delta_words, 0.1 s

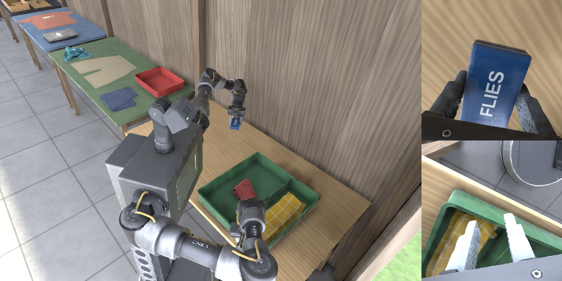R 144 1070 587, 2 98 17, -99 0 13, 32. L 178 1120 1458, 0 100 1, 97 0 -22, 58. Base. Camera 1252, 1 66 75, 100 -1 0

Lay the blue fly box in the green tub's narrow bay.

R near 1 tipaway 0 L right 14 up 6 near 56 cw 3 close 11 B500500500
